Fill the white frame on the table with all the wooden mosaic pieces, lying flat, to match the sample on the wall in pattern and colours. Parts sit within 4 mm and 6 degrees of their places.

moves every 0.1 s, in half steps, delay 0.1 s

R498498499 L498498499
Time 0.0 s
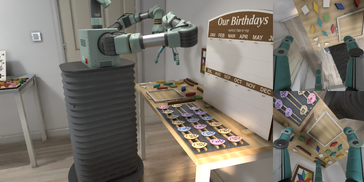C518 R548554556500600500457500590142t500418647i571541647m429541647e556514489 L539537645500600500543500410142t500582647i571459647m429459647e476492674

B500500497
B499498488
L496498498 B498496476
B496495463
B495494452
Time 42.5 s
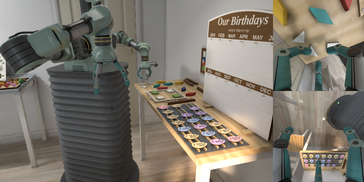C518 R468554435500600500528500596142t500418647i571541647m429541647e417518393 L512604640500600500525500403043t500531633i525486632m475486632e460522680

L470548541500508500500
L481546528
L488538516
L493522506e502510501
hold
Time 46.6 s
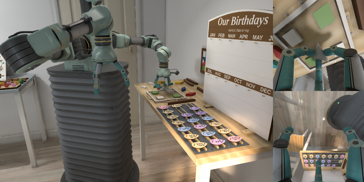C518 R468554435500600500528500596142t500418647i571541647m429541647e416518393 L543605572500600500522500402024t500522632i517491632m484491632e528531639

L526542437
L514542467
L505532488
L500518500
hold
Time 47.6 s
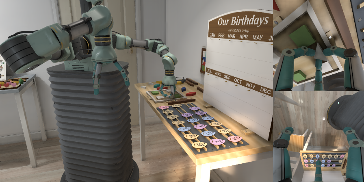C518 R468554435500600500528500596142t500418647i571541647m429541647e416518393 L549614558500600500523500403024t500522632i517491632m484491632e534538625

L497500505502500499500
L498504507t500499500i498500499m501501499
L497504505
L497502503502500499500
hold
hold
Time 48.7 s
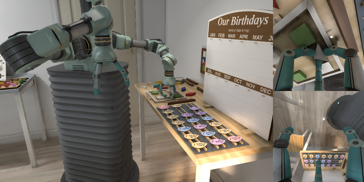C518 R468554435500600500528500596142t500418647i571541647m429541647e416518393 L548615559500600502523502403024t500523633i516491632m484491632e534538625

Lt500504500i504497500m496498500
Lt500507500i508495500m491495500
Lt500504500
Li505497500
L499494502
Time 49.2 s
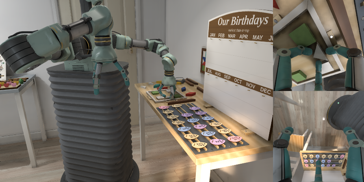C518 R468554435500600500528500596142t500418647i571541647m429541647e416518393 L548615559500600502523502403041t500530633i524486632m476487632e534538625

L499486502
L498472509
L494456522500502500500
L488450547500504500500
L479452576500506500500
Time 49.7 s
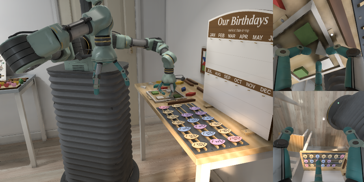C518 R468554435500600500528500596142t500418647i571541647m429541647e416518393 L548610561500600502522502403043t500530633i525485632m474486632e534536626

L472466603500508500500
L468480619501510502500
L468490625499514502500
L468496627499514502500
L466498627498516501500
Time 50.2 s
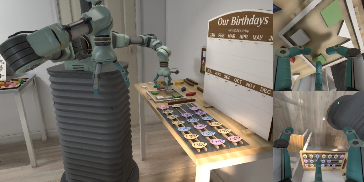C518 R468554435500600500528500596142t500418647i571541647m429541647e416518393 L542605583500600501515501401043t500530633i525485632m474486632e523530645

L466498625500516500500
L466498625500516500500
L466498625500516500500
L466498625500514500500
L466498625500516500500
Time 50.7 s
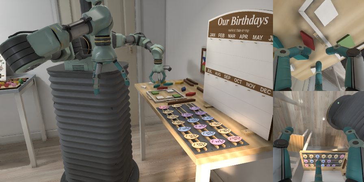C518 R468554435500600500528500596142t500418647i571541647m429541647e416518393 L535605610500600500503500400043t500530633i525485632m474486632e501527666

L466498627500514500500
L466500627500514500500
L467506623500514500500
L468514619500512500500e411496522
L473526605500510500500e429500515
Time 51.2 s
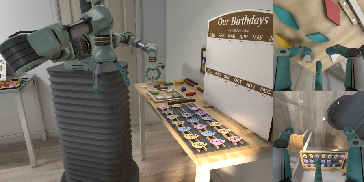C518 R468554435500600500528500596142t500418647i571541647m429541647e417518393 L528606637500600500492500400043t500530633i525485632m474486632e476525677

L477536585e452502507
L484538556502504499500e478504502
L492534531
L495524512
hold
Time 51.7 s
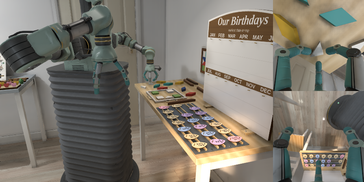C518 R468554435500600500528500596142t500418647i571541647m429541647e417518393 L524613652500600500488500401043t500530633i525485632m474486632e466525679

L498502501500500500500
hold
hold
hold
L498510499t500494500i496503500m504502500
L497520497500502500500
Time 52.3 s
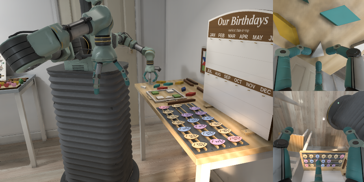C518 R468554435500600500528500596142t500418647i571541647m429541647e417518393 L524614652500600500488500401043t500530633i525485632m474486632e466525679

L497520497t500494500m504502500
Lt500497500i496502500m504502500
Lt500498500i496502500m504502500
Lt500498500i496502500m504502500
Lt500497500i496502500m504502500
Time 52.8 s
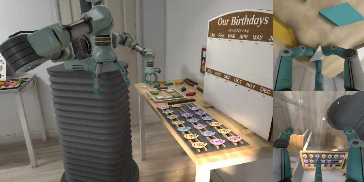C518 R468554435500600500528500596142t500418647i571541647m429541647e417518393 L524618652500600500488500401030t500523633i520489632m480488632e468525679

Lt500496500i496502500m504502500
Lt500496500i496502500m504502500
Lt500500499i498501499m502501499
hold
hold
L498490501
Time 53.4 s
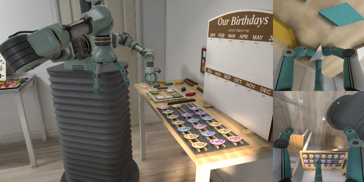C518 R468554435500600500528500596142t500418647i571541647m429541647e417518393 L524617652500600500487500401024t500521633i517490633m483490633e468525679

L498478499m501500499
L501460489
L510448477
L524444450500502500500
L537448424500504500500
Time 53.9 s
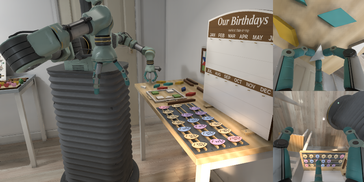C518 R468554435500600500528500596142t500418647i571541647m429541647e417518393 L524612650500600500488500401024t500521632i517490633m482490632e466525679

L547462400500506500500
L553476390500508500500
L556488385500508500500
L556494385500508500500
L555496383500508500500
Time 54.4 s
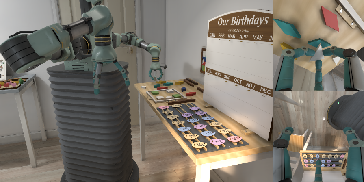C518 R468554435500600500528500596142t500418647i571541647m429541647e417518393 L535605630500600500483500401024t500521632i517490633m482490632e483526674

L553496384500510500500e617502435
L555496383498510499500
L556496385498510499500
L556498385499508498500
L556498385500508500500
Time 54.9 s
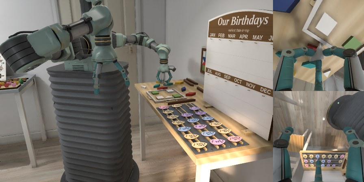C518 R468554435500600500528500596142t500418647i571541647m429541647e417518393 L547605606500600500476500403024t500521632i517490633m482490632e508527661

L554506388500508500500
L550514395
L537530415499504498500
L525542441i498501498
L512540470499502498500
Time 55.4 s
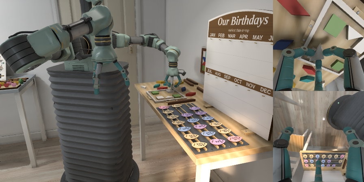C518 R468554435500600500528500596142t500418647i571541647m429541647e416518393 L559607582500600500472500404024t500521632i517490633m482490632e526529642

L505532488
L500516500i499501499m501501499
L499508502
hold
hold
